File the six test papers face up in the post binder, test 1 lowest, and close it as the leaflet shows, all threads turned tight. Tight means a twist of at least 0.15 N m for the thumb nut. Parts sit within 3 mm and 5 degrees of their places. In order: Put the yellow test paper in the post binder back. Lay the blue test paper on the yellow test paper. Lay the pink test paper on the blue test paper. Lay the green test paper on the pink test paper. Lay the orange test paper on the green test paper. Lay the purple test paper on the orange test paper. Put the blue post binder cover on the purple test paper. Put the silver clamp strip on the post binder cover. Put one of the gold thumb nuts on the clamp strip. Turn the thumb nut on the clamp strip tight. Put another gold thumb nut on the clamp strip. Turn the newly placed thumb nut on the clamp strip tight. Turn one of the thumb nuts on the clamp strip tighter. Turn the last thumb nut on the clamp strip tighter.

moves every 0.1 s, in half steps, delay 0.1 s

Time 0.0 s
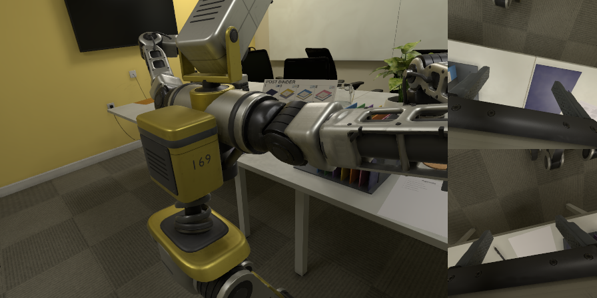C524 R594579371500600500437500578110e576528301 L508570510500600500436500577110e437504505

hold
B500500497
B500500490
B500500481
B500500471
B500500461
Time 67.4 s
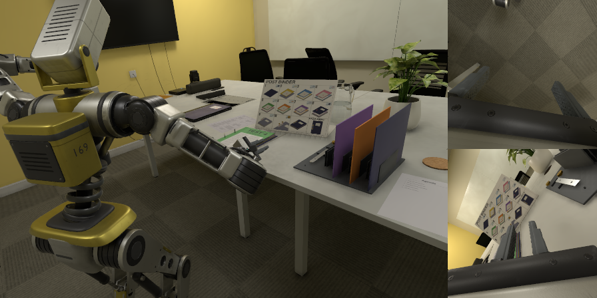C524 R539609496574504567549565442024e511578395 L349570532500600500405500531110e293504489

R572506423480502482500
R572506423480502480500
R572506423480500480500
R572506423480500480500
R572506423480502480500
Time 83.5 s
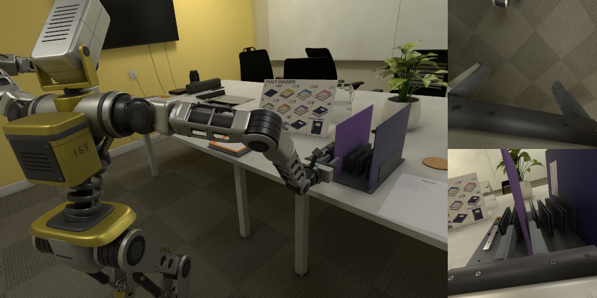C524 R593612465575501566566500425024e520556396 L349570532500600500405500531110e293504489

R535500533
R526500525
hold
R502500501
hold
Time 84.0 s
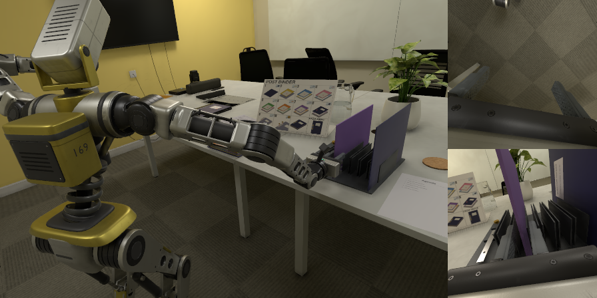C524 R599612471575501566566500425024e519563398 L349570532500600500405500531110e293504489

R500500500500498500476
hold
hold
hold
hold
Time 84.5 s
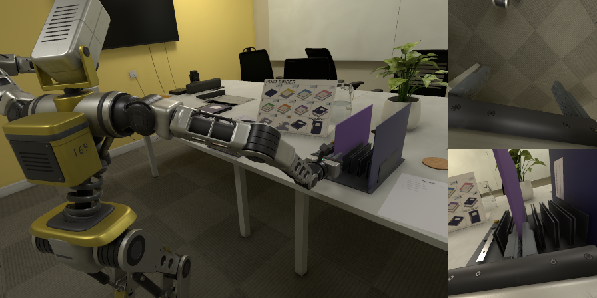C524 R599612470575501566566500425004e519563398 L349570532500600500405500531110e293504489

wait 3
R499500502
hold
hold
R497466501
R495432498
R492404494
R487400490503500499500
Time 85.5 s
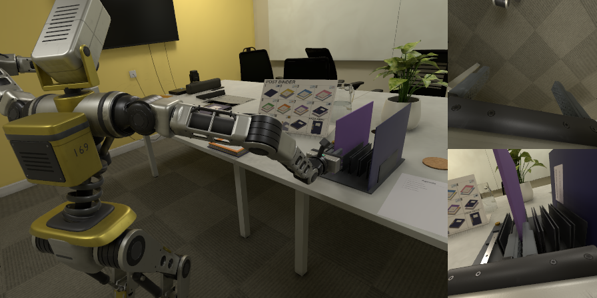C524 R598603470575502566566500425004e521548397 L350570532500600500405500531110e293504489

R487396490e498382505
R487396490e489390506
R489394486
R487396485
R486396487
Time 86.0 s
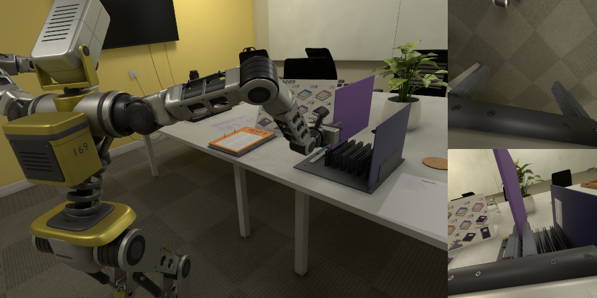C524 R594576467575502566566501425004e517517399 L350570532500600500405500531110e293504489

R488400488
R490418489
R493438492
R497466497
hold
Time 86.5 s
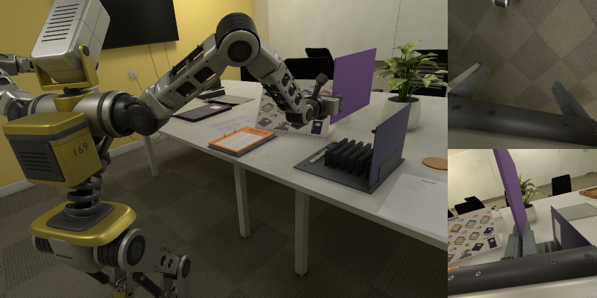C524 R591554464575502566566501425004e509502398 L349570532500600500405500531110e293504489

R500500500
hold
R496500505503500499500
R476510524509500504500e503502508
R453524547516500514500
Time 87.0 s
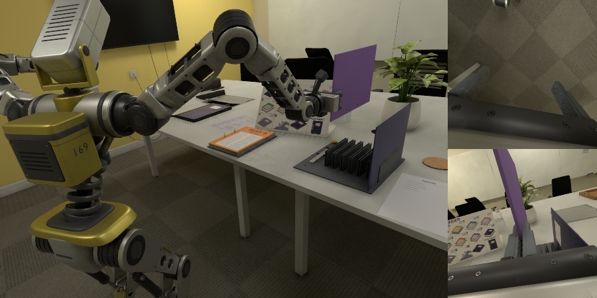C524 R590554465575501566566502425004e509502398 L350570532500600500405500531110e293504489

R437534562520500518500
R430536569524500520500
R426540572525498522500e526540510
R425538574525498522500
R425538574523498521500
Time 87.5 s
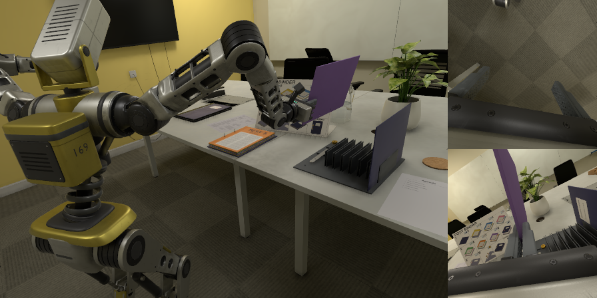C524 R572564483575502566562530428004e515512401 L350570532500600500405500531110e293504489

R429538571523498521500
R440532561520498518500
R449524550516498514500
R454520543515498511500
R457524542516500514500e493664486
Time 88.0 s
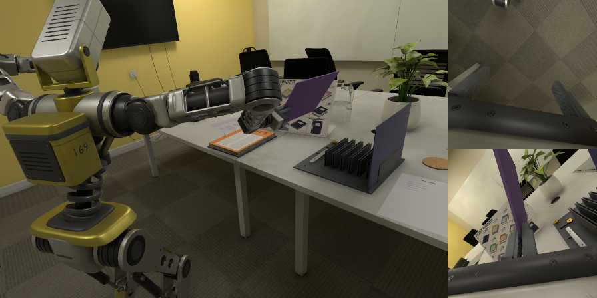C524 R555573499574504567555553436004e522542399 L349570532500600500405500531110e293504489

R452526549518500514500e480666511
R441528559519500515500e472646538
R430532567522498519500
R427538570523498521500
R426538572523498521500
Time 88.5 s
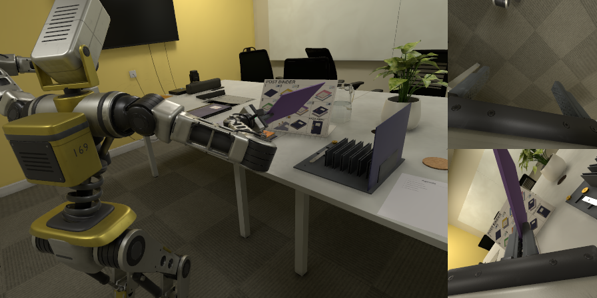C524 R540582515574505567543573446004e513581410 L350570532500600500405500531110e293504489

R425538574525500522500
R425538574525500522500
R424538571525498522500
R424538571523498521500
R424538571522498523500
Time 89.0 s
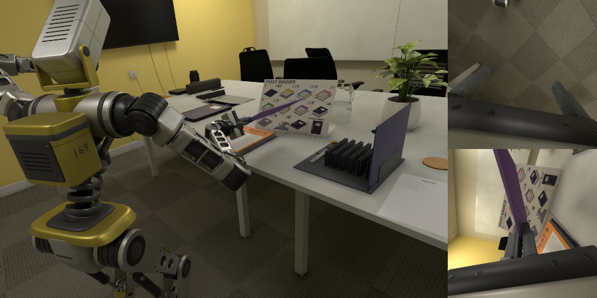C524 R520593535573506568525590465004e495601430 L350570532500600500405500531110e293504489

R426538572524498524500
R427538570523500521500e432516568
R427538570523500521500
R428540568523498521500
R439550558519498517500
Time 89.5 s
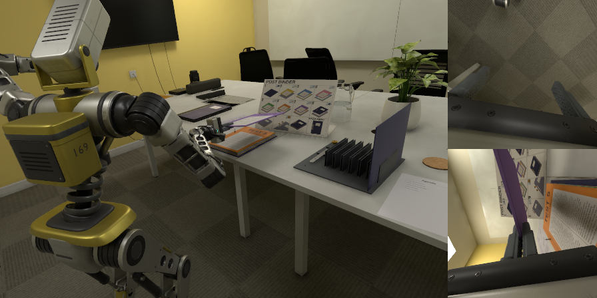C524 R499604555572507569504599486004e475605449 L349570532500600500405500531110e293504489

R455558541514500513500
R477562522507500508500
R492556507
R499534502
hold
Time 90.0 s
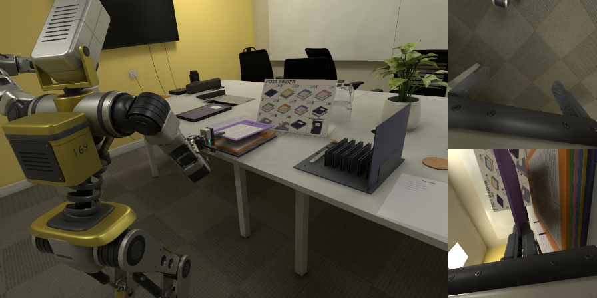C524 R491619562572507569495600495004e467605455 L350570532500600500405500531110e293504489

hold
R501498498
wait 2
R501498498
hold
R501500498
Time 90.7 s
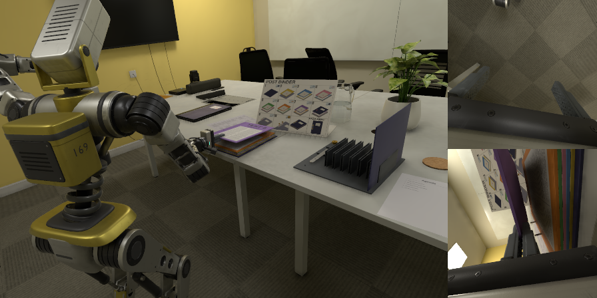C524 R491620562572507569495600495004e467605455 L349570532500600500405500531110e293504489

hold
hold
hold
R503502499503500499500
R503506499
R501510498
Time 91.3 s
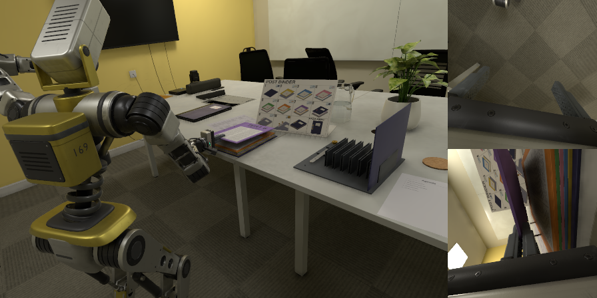C524 R492621562572507569495600495004e467605455 L349570532500600500405500531110e293504489

R500510500
R500512500
R500510500
R500510500
R500510500500500500500
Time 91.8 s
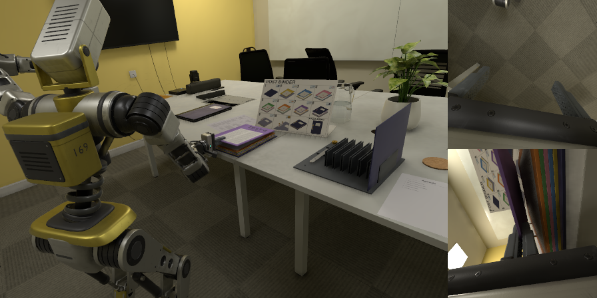C524 R492624562572507569495600495004e466605455 L349570532500600500405500531110e293504489

R500506500
hold
hold
R498500499500500500510
R498500499500500500509
hold
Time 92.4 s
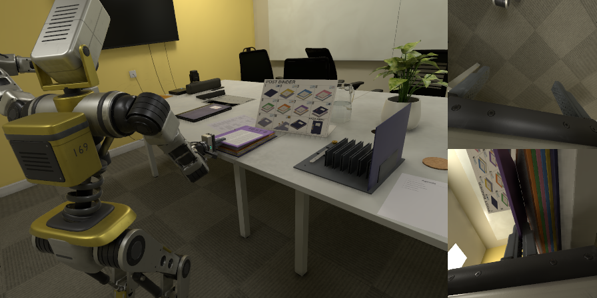C524 R492625562572508569494600495014e466605455 L349570532500600500405500531110e293504489

hold
R500500496
R493498477
R486496457
R484496447
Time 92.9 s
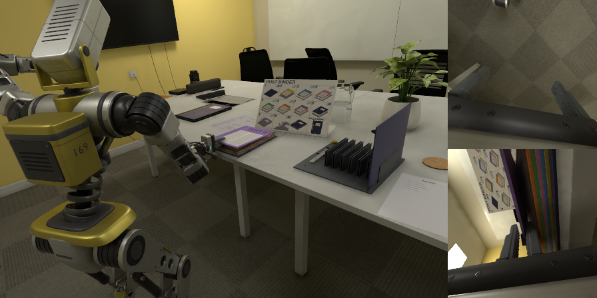C524 R490625559571508570494600495013e467607450 L349570532500600500405500531110e293504489

R485494445501500498511
R499480449496500494500
R513460456490500489500
R533444460482500481500e547496464
R550436461476500476500
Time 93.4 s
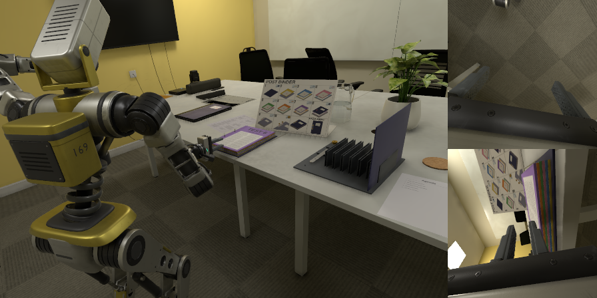C524 R490618545572507570500599489024e474610437 L349570532500600500405500531110e293504489

R561438453475500473500
R567450442475500473500
R571468433476500476500
R572484427479500479500
R572496423480500480500
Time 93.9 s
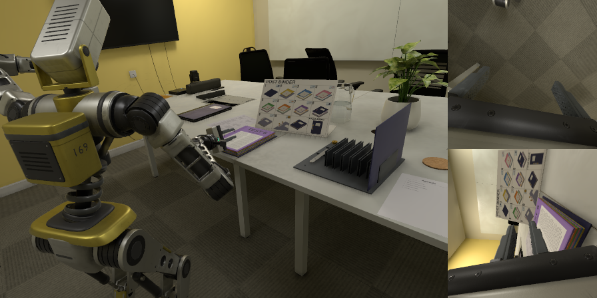C524 R508605530573507568523591466024e492604421 L349570532500600500405500531110e292504489

R573502421482502481500
R573506421482502481500e558442425
R573506421482500481500
R573506421482500481500
R571506420482500481500
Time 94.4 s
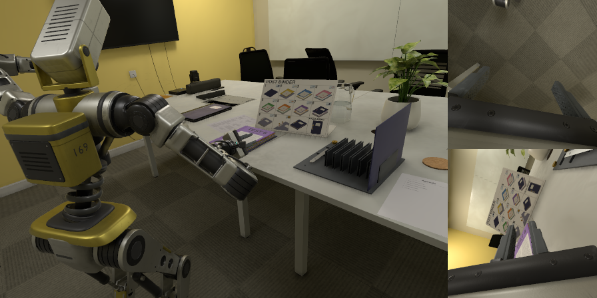C524 R528606507574506568539578451024e508587400 L349570532500600500405500531110e292504489

R571504420483500484500
R571504420481502483500
R573506421482502481500
R573506419482502481500
R573504419481502483500
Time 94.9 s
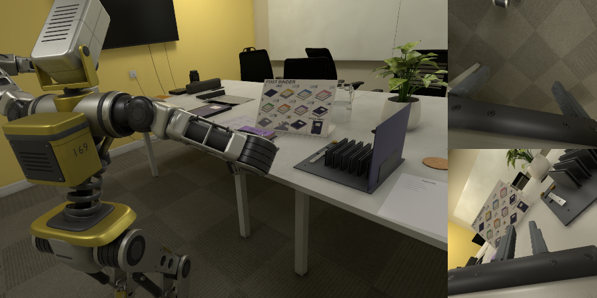C524 R548607486574504567552561439024e518558392 L349570532500600500405500531110e293504489

R573504421481502483500
R573504421482502481500
R574504417482502481500
R574504417482502481500
R574504417482502481500
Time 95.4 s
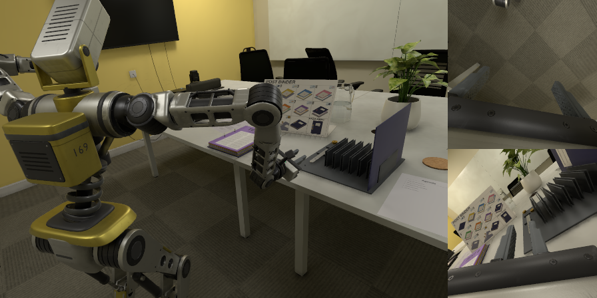C524 R567608464574503567561539431024e523538403 L349570532500600500405500531110e293504489

R572506416482502481500
R572504418481502483500
R570506417481502483500
R571504420482500481500
R575506426484500482500
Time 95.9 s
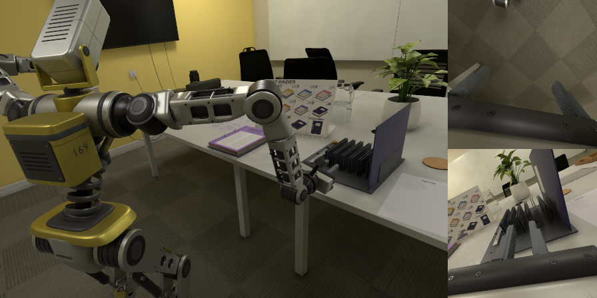C524 R587609442575502567566516426024e522541401 L349570532500600500405500531110e292504489

R576504442485500485500
R570502476489502491500
R558502506494502495500
R534502513
R511502505
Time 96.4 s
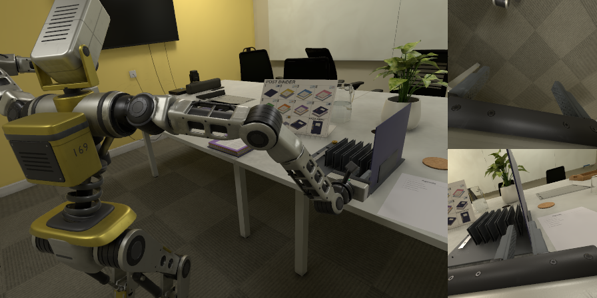C524 R605610434575501567567501425024e519554392 L349570532500600500405500531110e292504489

hold
hold
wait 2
R499500502
R498500504
hold
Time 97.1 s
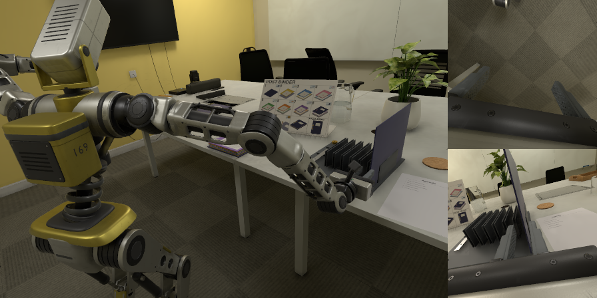C524 R606610434575501566566501425024e519554392 L349570532500600500405500531110e293504489

hold
hold
R518500514
R537500530
R542500534
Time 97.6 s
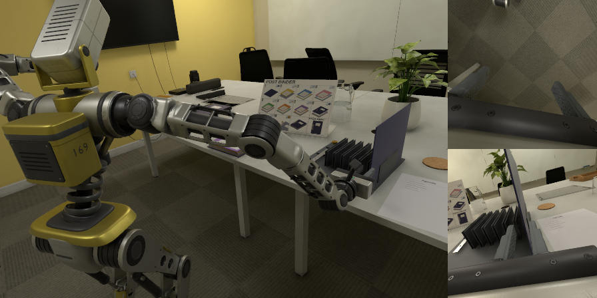C524 R610610438575500566566501425024e518559392 L349570532500600500405500531110e293504489

R540502533498500499500
R538502532
R535502529
R520502518
hold
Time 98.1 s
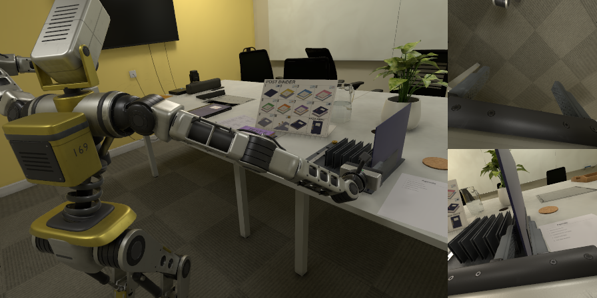C524 R619610445575501566566500425024e517571401 L350570532500600500405500531110e293504489

R501500498
R503500499500502500476
R502500501
hold
hold
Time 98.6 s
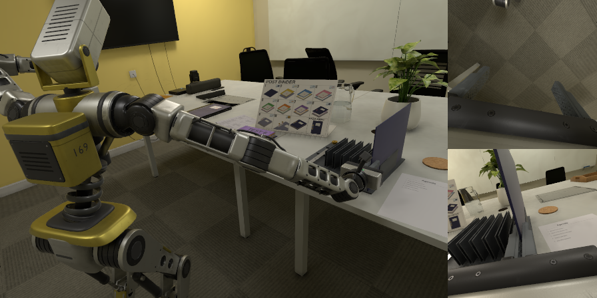C524 R619610445575501566566500425003e517571402 L349570532500600500405500531110e293504489

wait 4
R499500497
hold
hold
hold
R500466496
R499432493
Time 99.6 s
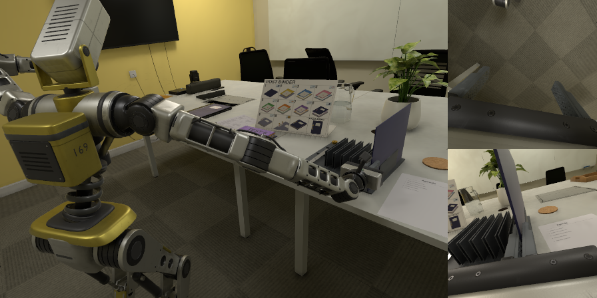C524 R619610445575501566566501425003e517568399 L350570532500600500405500531110e293504489

R494408493
R491408491
R489406491e517362545
R487402490e508376552
R489390484e494386548
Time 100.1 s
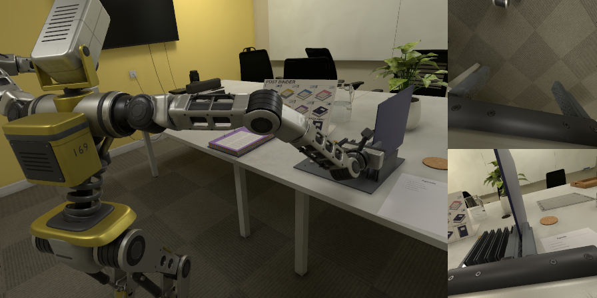C524 R616587443575502566566501425003e522533402 L350570532500600500405500531110e293504489

R487392485
R487394485
R487394485
R488408488
R491428491
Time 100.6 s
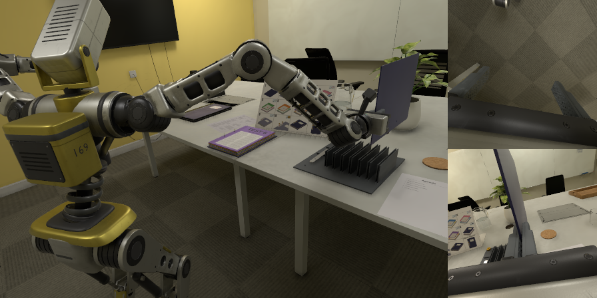C524 R612559439575502566566500425003e516509410 L349570532500600500405500531110e293504489

R495456496
hold
hold
R500498500
hold
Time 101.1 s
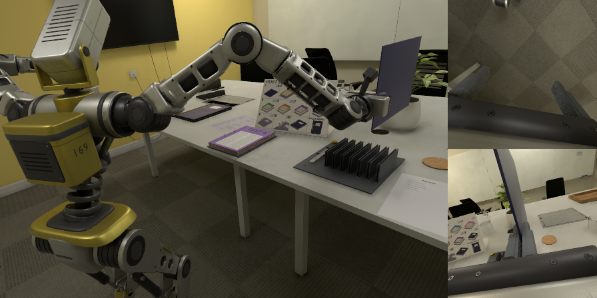C524 R611551438575501566566500425003e514506410 L350570532500600500405500531110e293504489

R500498500
Re499502487
Re497502472
Re496502465
Re497504463
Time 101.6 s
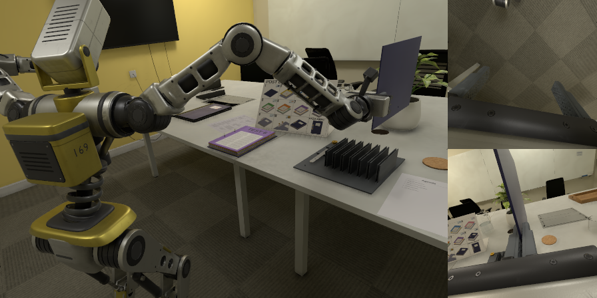C524 R611551438575501566566500425003e513506406 L350570532500600500405500531110e293504489

Re496506465
R485508515506500501500
R461516537512500508500
R443522558516500514500
R435528567519500517500
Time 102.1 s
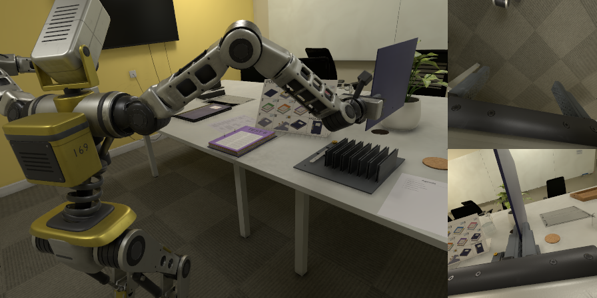C524 R606554444575501566565507425003e511504401 L350570532500600500405500531110e293504489

R431532572520498518500
R430532574519498515500
R428532573519498515500
R428532573520498518500e508512501
R430532574520498518500e513518506
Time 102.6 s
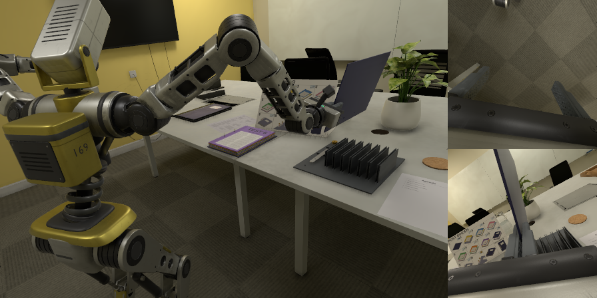C524 R586563463575502566562532428003e511505400 L350570532500600500405500531110e293504489

R430534574519498517500
R429534571519498517500
R429532571520500518500
R428532573520500518500
R427534575520498518500
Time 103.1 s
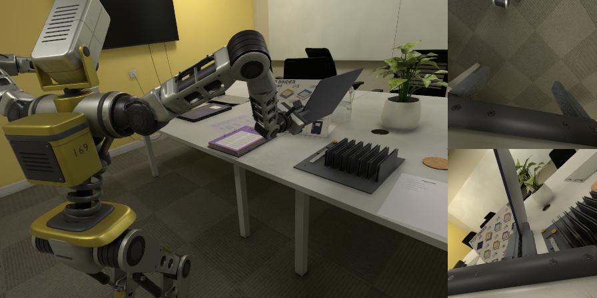C524 R567572483575504566553555436003e518518400 L349570532500600500405500531110e293504489

R431532572519498517500
R436530565518498514500
R439526563518498514500
R437528562519498515500
R433528566519498515500
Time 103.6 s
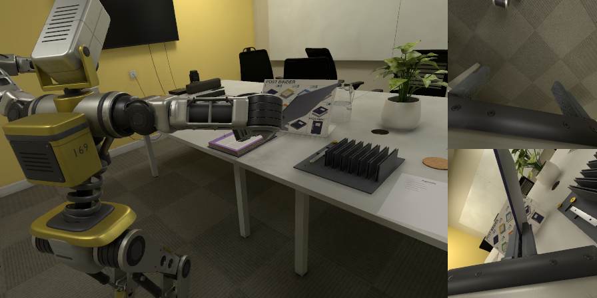C524 R549581501574505567542573447003e520559399 L350570532500600500405500531110e293504489

R431530572519498515500
R427530575519500517500
R425532574520500518500
R426532572520498518500
R428532573520498518500
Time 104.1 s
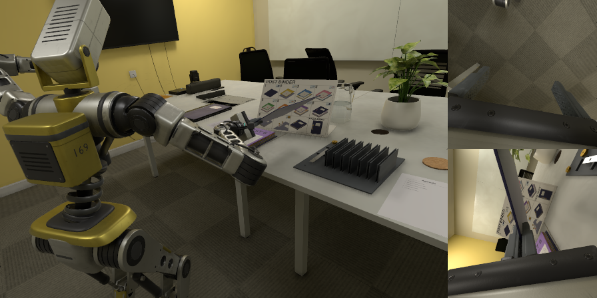C524 R530590521574506567528588461003e506592417 L349570532500600500405500531110e293504489

R428532573520498518500e443552573
R426532572519498517500
R427532570519498517500
R427532570520498518500
R429532571520500518500
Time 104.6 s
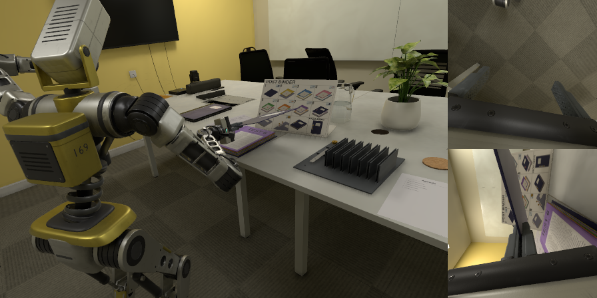C524 R510600541572506569512597479003e488604437 L349570532500600500405500531110e293504489

R429532571519500517500
R430534569517498516500
R444544556515498515500
R461556539510498511500
R480560520
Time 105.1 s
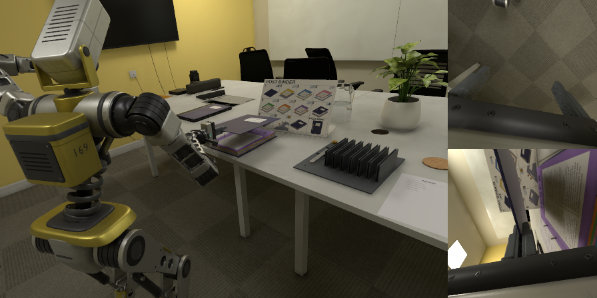C524 R492611559572506570496600495003e471605452 L349570532500600500405500531110e293504489

R493552506502500501500
R500530500
hold
hold
hold
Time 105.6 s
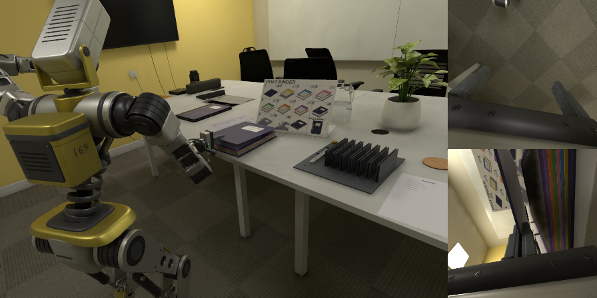C524 R491620560571507570495600496003e469605453 L349570532500600500405500531110e293504489

R500504500
R500510500
R499512502
R500512500
R500512500
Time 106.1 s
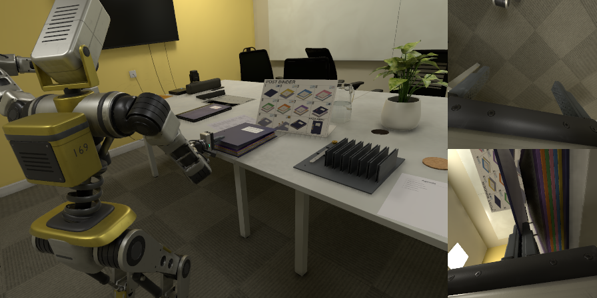C524 R491622561571507570495600496003e468605454 L349570532500600500405500531110e293504489

R498512499
R498508499
R500502500
hold
hold
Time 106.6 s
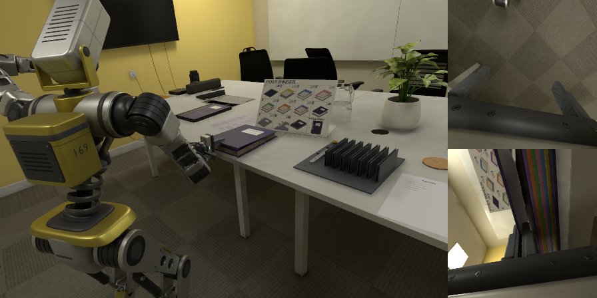C524 R491624561571507570495600496003e468605454 L349570532500600500405500531110e293504489

hold
R500498500498500499510
hold
hold
hold
R498500495
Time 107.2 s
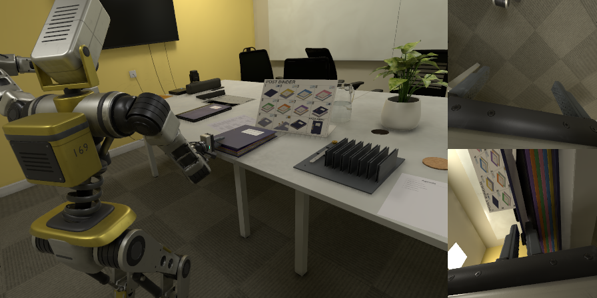C524 R491624561571507570495600495013e468605454 L349570532500600500405500531110e293504489

R493500477
R486498459
R485498450e516516455
R485494450502500501523
R486478457
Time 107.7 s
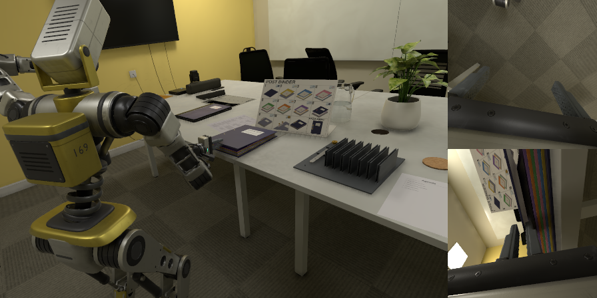C524 R488624552571507570495600495013e471609444 L349570532500600500405500531110e293504489

R489458466
R496432480
R500414496
R502418501
R500436500
